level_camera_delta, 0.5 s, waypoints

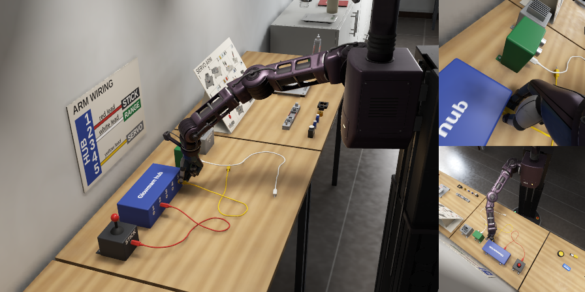R -158 957 1438, -36 85 -39, 36 51 78, 10, tips 11 28 104, 18 50 106, 8 51 105, -9 36 47, -19 35 42. Base. Camera 1003, -2 50 87, 100 4 0

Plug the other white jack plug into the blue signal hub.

R506492502500500500515t501493500i499508500m499507500r500498505l501498505 B500500500
